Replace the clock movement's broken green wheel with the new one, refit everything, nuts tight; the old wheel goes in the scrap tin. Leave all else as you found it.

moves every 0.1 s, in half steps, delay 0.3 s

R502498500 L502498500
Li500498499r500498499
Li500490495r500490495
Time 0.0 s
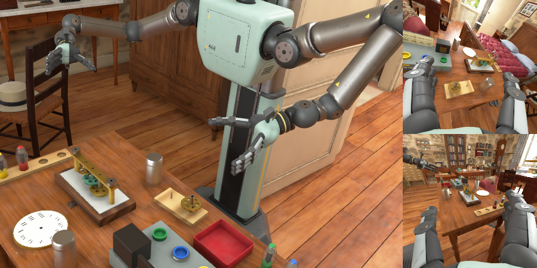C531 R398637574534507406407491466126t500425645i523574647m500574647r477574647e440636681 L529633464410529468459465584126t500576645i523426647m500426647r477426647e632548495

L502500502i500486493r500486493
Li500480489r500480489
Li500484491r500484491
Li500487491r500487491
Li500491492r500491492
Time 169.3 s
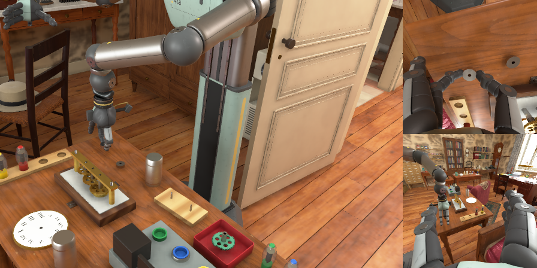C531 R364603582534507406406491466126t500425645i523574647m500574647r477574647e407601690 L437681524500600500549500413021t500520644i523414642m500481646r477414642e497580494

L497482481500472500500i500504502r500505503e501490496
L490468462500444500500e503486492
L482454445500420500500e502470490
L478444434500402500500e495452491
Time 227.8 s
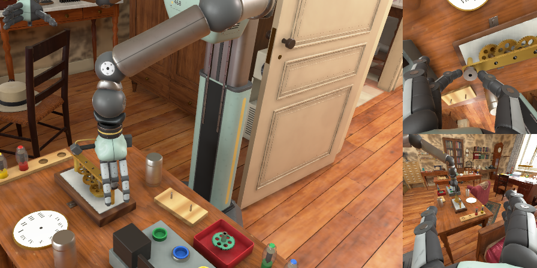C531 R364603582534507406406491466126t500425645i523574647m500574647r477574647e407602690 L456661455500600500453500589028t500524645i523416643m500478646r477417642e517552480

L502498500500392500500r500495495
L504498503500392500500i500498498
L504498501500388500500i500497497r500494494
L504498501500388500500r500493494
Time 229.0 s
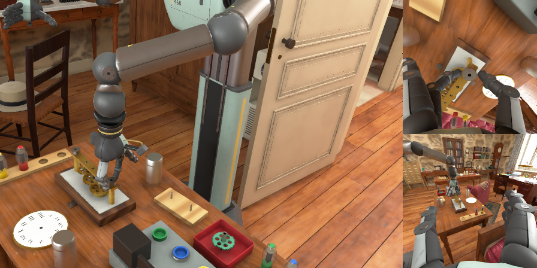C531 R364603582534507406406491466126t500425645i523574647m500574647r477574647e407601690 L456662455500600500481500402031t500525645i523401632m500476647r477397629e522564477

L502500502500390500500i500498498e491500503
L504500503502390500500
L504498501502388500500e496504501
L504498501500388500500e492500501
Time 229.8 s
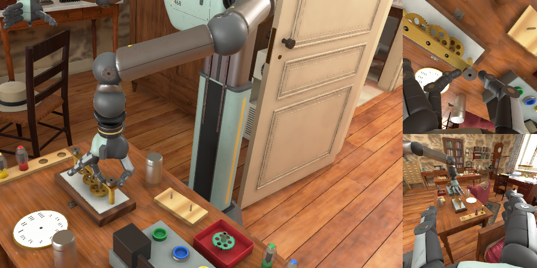C531 R364603582534507406406491466126t500425645i523574647m500574647r477574647e407601690 L456662455500600500600500500031t500525645i523397629m500476647r477397629e522564477

L502498500502390500500e493498503
L502498500500390500500
L504498501500394500500t500499500m500502500
L506500501500428500500t500496500m500505500
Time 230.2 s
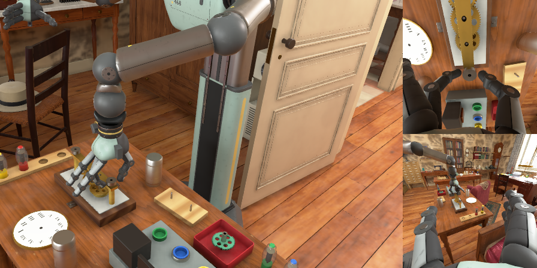C531 R364603582534507406406491466126t500425645i523574647m500574647r477574647e407602690 L456662455500600500575500566031t500525645i523397629m500476647r477397629e522564477

L504500501500468500500m500505500
Lt500496500m500505500
L502498502500502500500t500499500m500503499
L504498503500510500500t500494498i500503503m500512496r500503503
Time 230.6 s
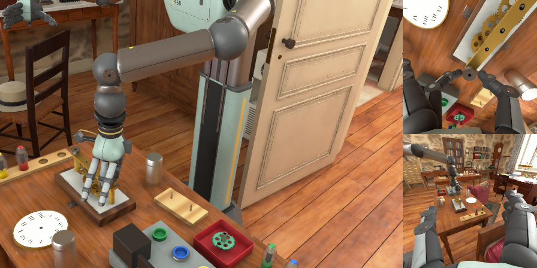C531 R364603582534507406406491466126t500425645i523574647m500574647r477574647e407602690 L456662455500600500522500598027t500524645i523397629m500478647r477397629e523567477

L504498503500520500500t500487495i500506505m500522490r500506505
L502498500500554500500t500484494m500527488r500506505e493486505
L502498502500590500500i500506505r500506505
L504498503500606502500t500484494i500506505m500526488r500506505
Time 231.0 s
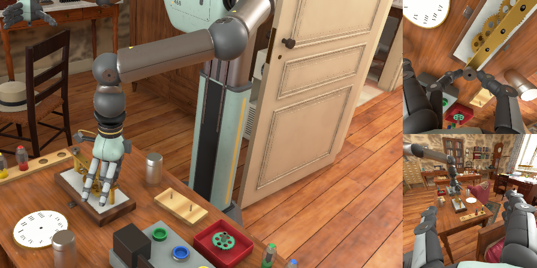C531 R364603582534507406406491466126t500425645i523574647m500574647r477574647e407602690 L456662455500600500527500596022t500521644i523399631m500481646r477399631e523567477

L504498503500608502500i500507505r500506505
L504498503500610500500i500507505r500507505e485476504
L504498503500608500500
L504498503500610500500i500505503
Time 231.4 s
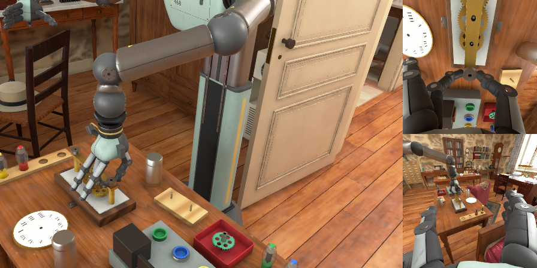C531 R364603582534507406406491466126t500425645i523574647m500574647r477574647e407601690 L456662455500600500579500562021t500520644i523405636m500481646r477405636e522564477

L504498503500610500500r500502501
L504498503500610500500r500502501e483476506
L504498503500612500500i500503502r500503501
L504498501500610500500i500504502r500504502e487486504
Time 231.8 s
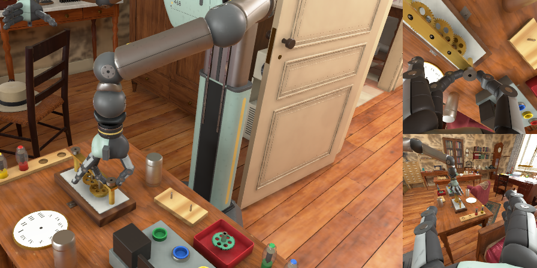C531 R364603582534507406406491466126t500425645i523574647m500574647r477574647e407602690 L456662455500600500597500476021t500520644i523413641m500482646r477411640e520559478

L504498501500608502500r500504502e495506503
L504498501500610502500i500501501r500506503
L504498501500610500500i500502501m500526489e494504501
L504498501500610500500i500501500r500504502e494506501
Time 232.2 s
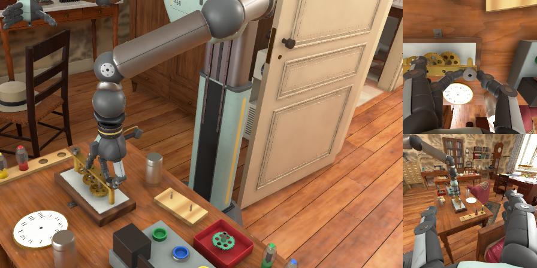C531 R364603582534507406406491466126t500425645i523574647m500574647r477574647e407602690 L456662455500600500557499418021t500520644i523416643m500482646r477415642e518555479

L504498501500608500500i500498499r500503501
L504498501500608502500i500500499r500503501e496500501
L504498501500608502500e500510500
L504498499500612502500i500500499e498510502
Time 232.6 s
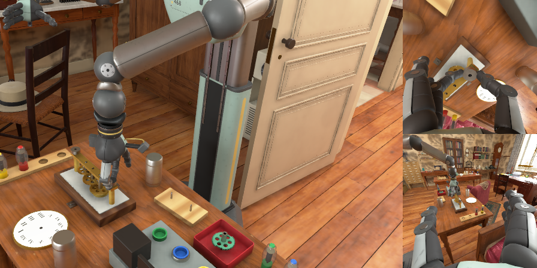C531 R364603582534507406406491466126t500425645i523574647m500574647r477574647e407602690 L456662455500600500478500402021t500520644i523419644m500482646r477420644e519555479

L502498500500612500500i500503501
L502498500500610500500e492504501
L502496498500610502500e498508500
L504498499500608502500
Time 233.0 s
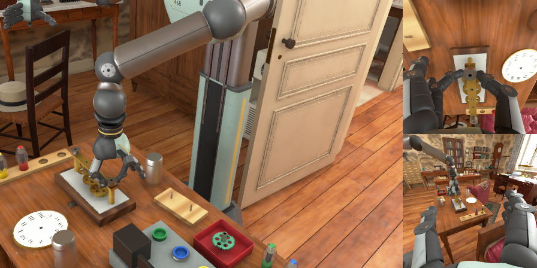C531 R364603582534507406406491466126t500425645i523574647m500574647r477574647e407602690 L456662455500600500414500448021t500520644i523418643m500482646r477423645e519555478

L504498499500612502500e493498503
L502498498500608502500e498510500
L502498498500608502500
L502498500500610502500
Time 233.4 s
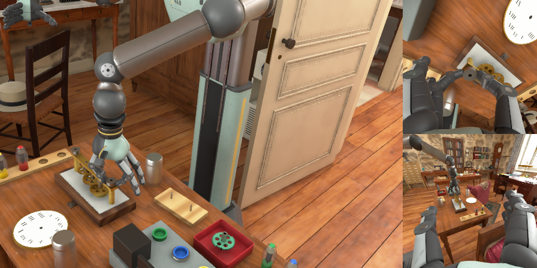C531 R364603582534507406406491466126t500425645i523574647m500574647r477574647e407601690 L456662455500600500404500528021t500521644i523421644m500482646r477423645e518555479

L502498500500602502500t500487495i500501501m500520492
L502498500500570500500t500496499i500501500m500507498
L504498501500532500500t500501500i500500499m500499500
L504498501500512502500i500499500
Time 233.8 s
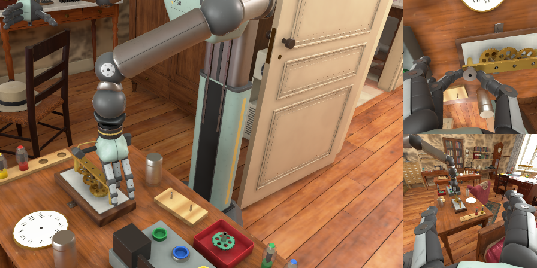C531 R364603582534507406406491466126t500425645i523574647m500574647r477574647e407602690 L456662455500600500454500589021t500521644i523421644m500482646r477423645e517553479

Lt500501500
Lm500500499
Lt500502500i500501500m500498500
Lt500502500
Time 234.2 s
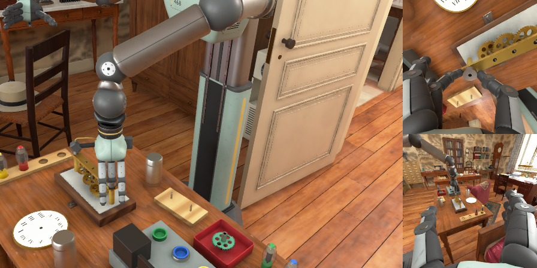C531 R364603582534507406406491466126t500425645i523574647m500574647r477574647e407602690 L456662455500600500477500597025t500523645i523420644m500480647r477423645e517551480

Lt500503499m500498500
Lt500501500i500493496m500498500r500493497
Li500487493m500498500r500486492
Li500486492r500486492
Li500487492r500487491
Li500489492r500489492
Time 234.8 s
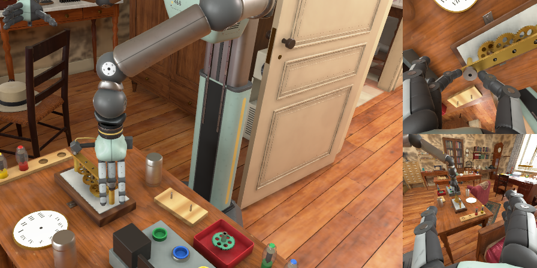C531 R364603582534507406406491466126t500425645i523574647m500574647r477574647e407602690 L456662455500600500476500597030t500525644i523418643m500477646r477420644e517551480

Lt500501500i500491493r500491494
Li500494495
Li500496497r500495496
L504500501500476500500
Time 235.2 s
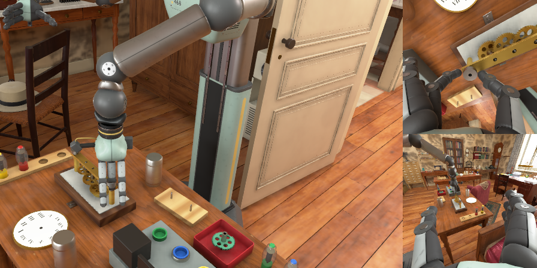C531 R364603582534507406406491466126t500425645i523574647m500574647r477574647e407602690 L456662455500600500476500597031t500525645i523403634m500476647r477404634e517551480

L504498501500432498500i500499499r500498498
L502498500500402498500
L502498500500392500500
L504500501500388500500i500497498
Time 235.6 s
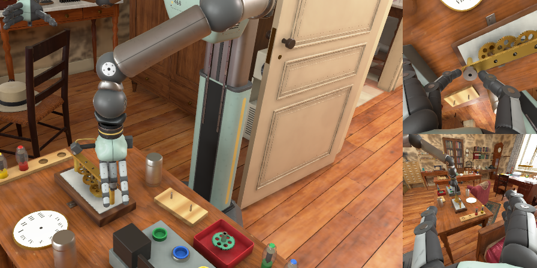C531 R364603582534507406406491466126t500425645i523574647m500574647r477574647e407602690 L456662455500600500463500593032t500526645i523397629m500476647r477398630e517552479

L504498499500388500500
L502498500500392500500i500497497
L502498500500390500500i500499499
L502500500500388500500
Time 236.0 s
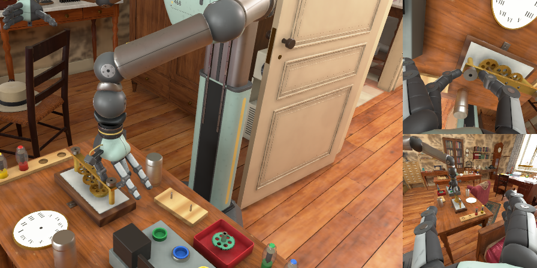C531 R364603582534507406406491466126t500425645i523574647m500574647r477574647e407602690 L456662455500600500404500528032t500526645i523398630m500476647r477398629e520558478

L502500500500392500500
L504498503500392500500e498518500
L504498501500392500500e496506501
L504498501500388500500e492498501
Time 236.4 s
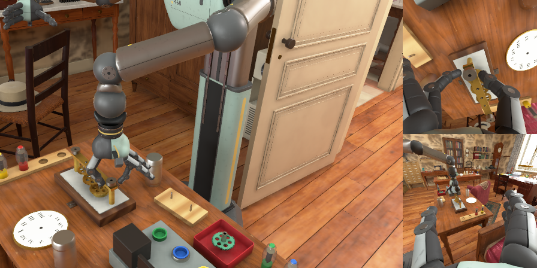C531 R364603582534507406406491466126t500425645i523574647m500574647r477574647e407602690 L456662455500600500410500457032t500526645i523397629m500476647r477398629e521563477

L502498502502390500500
L502498502502388500500e490502500
L504500501500390498500
L502498500500390500500e490498500
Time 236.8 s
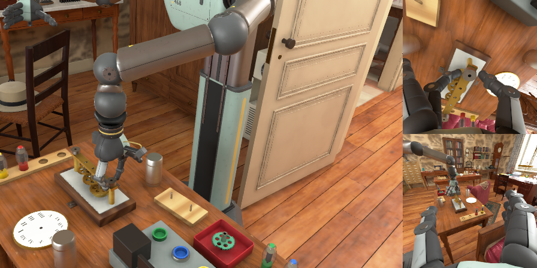C531 R364603582534507406406491466126t500425645i523574647m500574647r477574647e407602690 L456662455500600500480500402032t500526645i523397629m500476647r477398629e522565477

L504500503500388500500e492500501
L504496501500392500500e494500501
L504498501500392500500e494506501
L504498501500390500500e494506501
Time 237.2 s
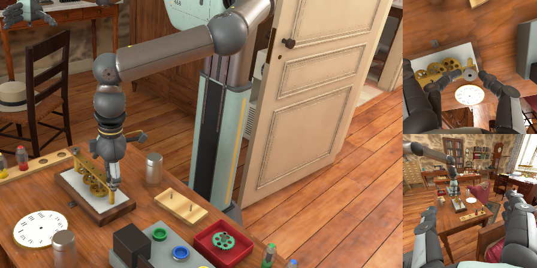C531 R364603582534507406406491466126t500425645i523574647m500574647r477574647e407602690 L456662455500600500550500414032t500526645i523397629m500476647r477398629e522565477

L504500501502388500500e492500501
L504498501502388500500e492500501
L502498502500390500500e493496503
L504500503500390500500
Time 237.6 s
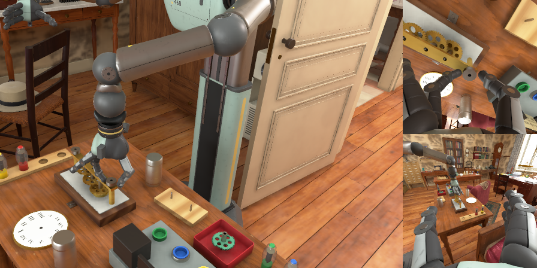C531 R364603582534507406406491466126t500425645i523574647m500574647r477574647e407602690 L456662455500600500597500478032t500526645i523397629m500476647r477398629e522565477

L502498500500390500500e497504504
L504500501500388500500
L502498500500390500500e496514501
L506500501500412500500t500497500m500503500
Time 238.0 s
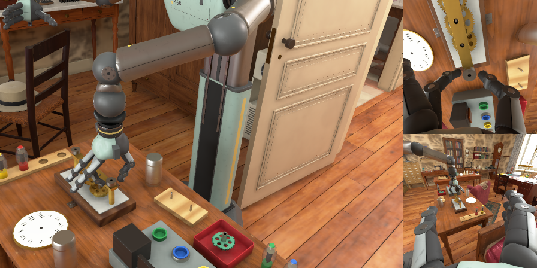C531 R364603582534507406406491466126t500425645i523574647m500574647r477574647e407602690 L456662456500600500583500556032t500526645i523397629m500476647r477398629e522565477

L504498501500448500500t500496500m500505500
L504498501500482500500
Lt500496500m500501500
L502498500500504500500t500499500m500503499
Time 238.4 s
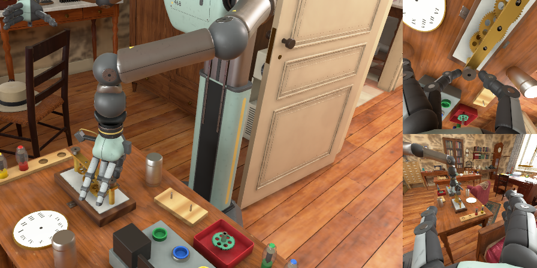C531 R364603582534507406406491466126t500425645i523574647m500574647r477574647e407602690 L456662456500600500526500597030t500525645i523397629m500477647r477398629e523567477

L502498500500512500500t500494498i500504503m500512496r500503503
L502498500500536500500t500488496i500506505m500521492r500506505
L504498503500574502500t500484493i500506505m500527488
L504498503500600502500i500506505m500525489r500506505e494476501
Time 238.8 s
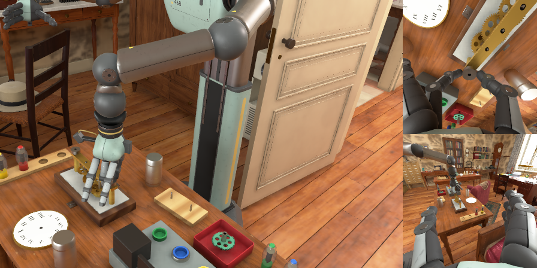C531 R364603582534507406406491466126t500425645i523574647m500574647r477574647e407602690 L456662455500600500524500597025t500522645i523397629m500479647r477398629e523568477

L504498503500608500500t500484494i500506505m500526489r500506505
L504498503500610500500i500507505r500507505
L504498503500608500500i500507504m500527488r500507505
L504498503500608500500i500507504
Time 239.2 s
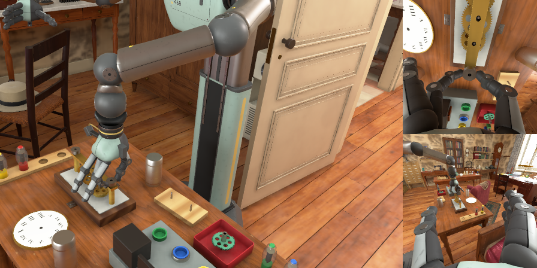C531 R364603582534507406406491466126t500425645i523574647m500574647r477574647e407602690 L456662455500600500573500568021t500520644i523404635m500481646r477404635e522565477

L504498503500608500500i500507504r500505503e483474506
L504498503500608500500i500507504
L504498503500610500500i500507504
L504498503500608500500i500506503r500503502
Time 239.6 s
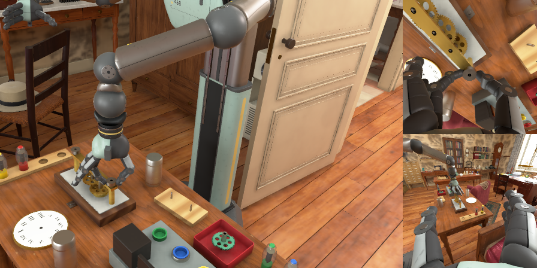C531 R364603582534507406406491466126t500425645i523574647m500574647r477574647e407602690 L456662455500600500600500494021t500520644i523412640m500481646r477411640e521560478

L504498503500610500500e489496504
L506498503500610500500e493504503
L506498503500608500500e498508500
L506498503500608500500i500502501m500526489r500499499
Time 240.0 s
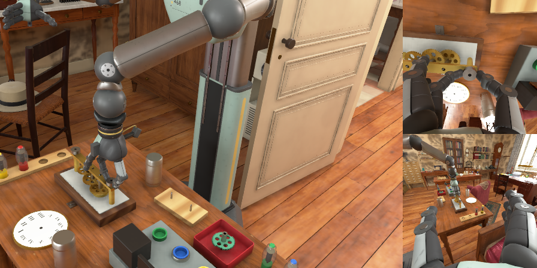C531 R364603582534507406406491466126t500425645i523574647m500574647r477574647e407602690 L456662455500600500564500423021t500520644i523420644m500481646r477415642e519555478

L506498501500610500500e494500501
L504498501500608500500e494506501
L506500501500608502500t500483493r500502501
L504498501500610502500e498506502
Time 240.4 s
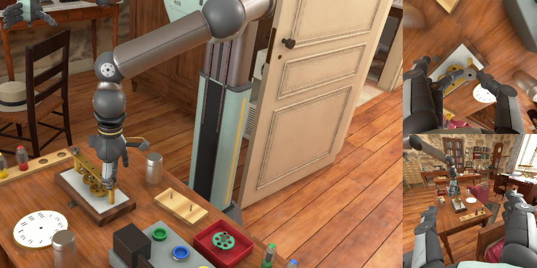C531 R364603582534507406406491466126t500425645i523574647m500574647r477574647e407601690 L456662455500600500477500403021t500521644i523422645m500482646r477416643e518555479

L504498501500610500500e496508499
L504498501500608500500
L504498501500608500500e491502503
L504498499500610502500e498512502
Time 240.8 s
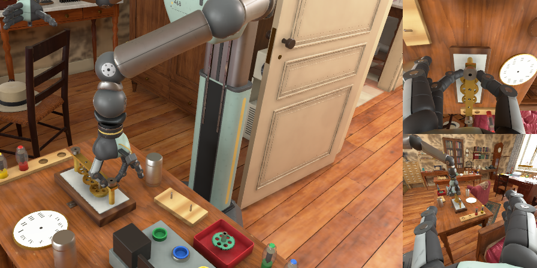C531 R364603582534507406406491466126t500425645i523574647m500574647r477574647e407602690 L456662455500600500413500450021t500521644i523422645m500482646r477417643e519555478

L504498499500608502500e498508502
L504498499500610502500e496502501
L504498499500610502500e496502501
L502498498500608502500
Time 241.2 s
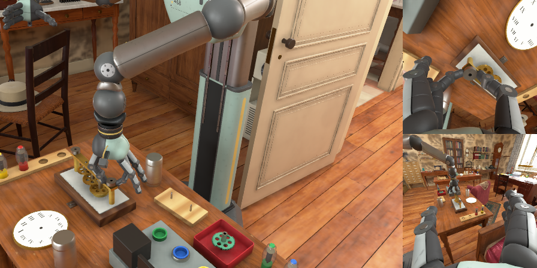C531 R364603582534507406406491466126t500425645i523574647m500574647r477574647e407601690 L456662455500600500402500518021t500521644i523422645m500482646r477417643e519555479

L504498501500610502500
L504498501500590500500t500491497m500513495
L502498500500548500500t500499500m500501500
L502498500500520500500t500501500m500499500
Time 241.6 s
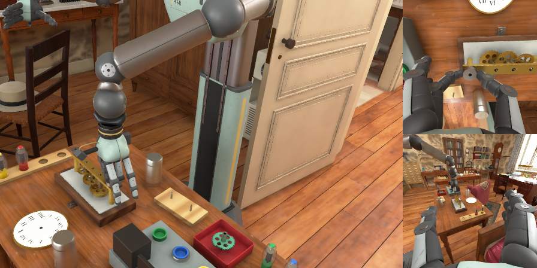C531 R364603582534507406406491466126t500425645i523574647m500574647r477574647e407601690 L456662455500600500455500589021t500521644i523422645m500482646r477417643e518553479

Lt500501500
L504500501500502502500
Lt500501500m500500499
Lt500503500m500498500
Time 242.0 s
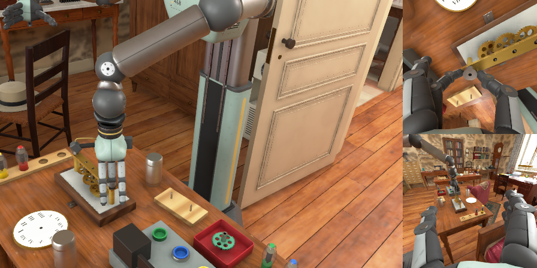C531 R364603582534507406406491466126t500425645i523574647m500574647r477574647e407601690 L456662455500600500476500597025t500522645i523422645m500480647r477417643e516551480

Lm500497500
Lm500498500
L502498500500476500500t500501500i500490495m500498500r500492495
L502498500500432498500i500486492r500488492
L504498499500402498500i500486492r500487492
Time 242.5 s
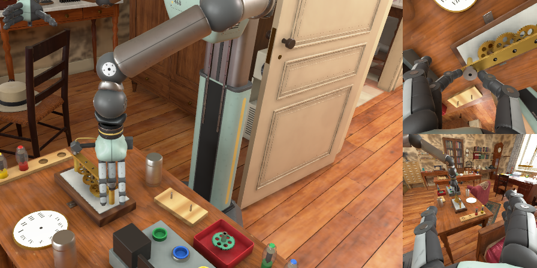C531 R364603582534507406406491466126t500425645i523574647m500574647r477574647e407601690 L456662455500600500477500597029t500525645i523422645m500478646r477417643e517551479

L504498501500394500500i500487491m500499500r500488491
L504500501500392500500i500488491r500491493
L502498500500390500500i500490492r500493494
L502498500500392500500
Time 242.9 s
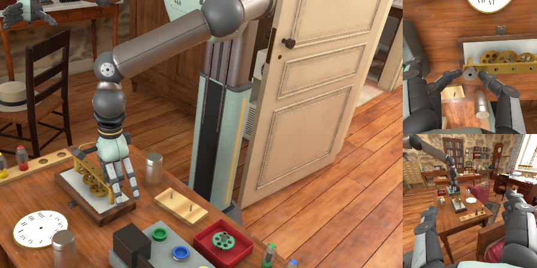C531 R364603582534507406406491466126t500425645i523574647m500574647r477574647e407601690 L456662455500600500431500573031t500525645i523409638m500477646r477406636e518554479

L502498500500392500500
L502500500500390500500i500498499
L502498500500390500500
L504500501500394500500e496516499
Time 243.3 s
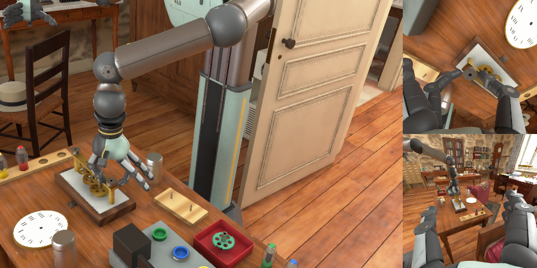C531 R364603582534507406406491466126t500425645i523574647m500574647r477574647e407601690 L456662455500600500400500500032t500525645i523399630m500476646r477398630e520560478

L504498501500392500500e498508502
L504498501500390500500e494500501
L504498501500392500500
L502498502500392500500e493502503
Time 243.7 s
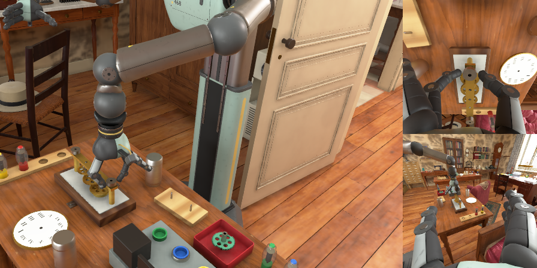C531 R364603582534507406406491466126t500425645i523574647m500574647r477574647e407602690 L456662455500600500431500427032t500525645i523397629m500476646r477398629e522564477

L502500500502390500500e491500503
L502498500502394500500e491496503
L504498503500392500500
L504498501500392500500e496502501
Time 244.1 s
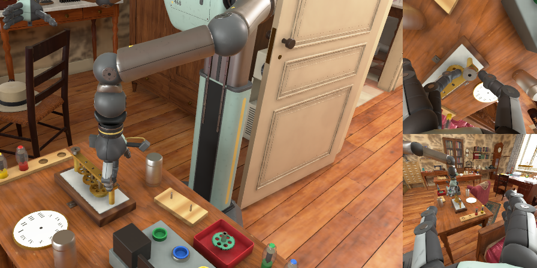C531 R364603582534507406406491466126t500425645i523574647m500574647r477574647e407601690 L456662455500600500506500400032t500525645i523397629m500476646r477398629e522565477

L504500501502392500500e493496503
L502498500500392500500e491500503
L504498503500394500500e496504501
L504500503502394500500e496504501
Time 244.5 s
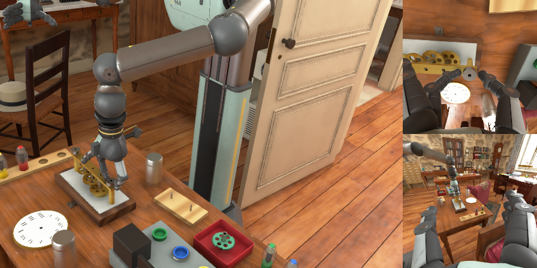C531 R364603582534507406406491466126t500425645i523574647m500574647r477574647e407601690 L456662455500600500577500436032t500525645i523397629m500476646r477398629e522565477

L504498501502390500500e494502501
L504498501500392500500e496504501
L502498500500390500500e492500501
L504500503500412500500
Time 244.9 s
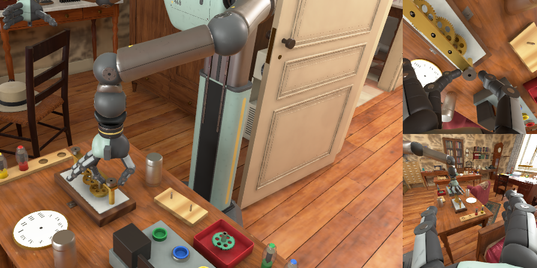C531 R364603582534507406406491466126t500425645i523574647m500574647r477574647e407601690 L456662455500600500599500510032t500525645i523397629m500476646r477398629e522565477

L502498500500452500500
L504498501500480500500
hold
hold
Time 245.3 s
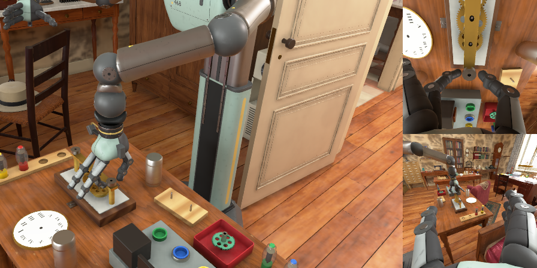C531 R364603582534507406406491466126t500425645i523574647m500574647r477574647e407602690 L456662455500600500570500572032t500525645i523397629m500476646r477398629e522565477

hold
Lt500497500m500503500
Lt500495500m500505500
hold
Lt500495500m500500501
Lt500499500m500501500
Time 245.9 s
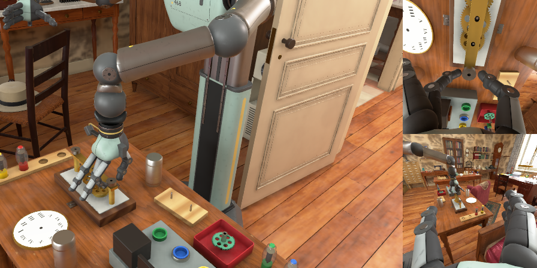C531 R364603582534507406406491466126t500425645i523574647m500574647r477574647e407602690 L456662455500600500566500575030t500525645i523397629m500477646r477398629e522566477

Lt500490497i500502501m500517494r500503502
Lt500480491i500505504m500533483r500506505
Lt500473486i500506505m500542475r500506505
L504498501500504500500i500506505r500506505
L504498501500512500500t500473487i500506505r500506505
